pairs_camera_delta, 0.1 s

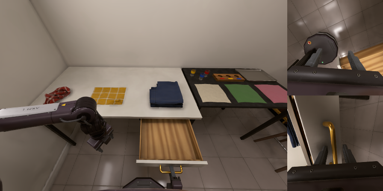R 170 471 636, 1 -24 97, 0 97 24, 40. L -201 257 554, 0 70 72, 50 -62 61, 70. Base. Head 0 46. Camera 1498, 0 -70 -72

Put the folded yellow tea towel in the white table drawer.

R: position x=+0 y=-2 z=+1 rotation rx=-0.1 ry=+0.2 rz=+0.1 grip=+10 | L: position x=+0 y=+0 z=+1 | head pan=+0.0 tilt=+0.1
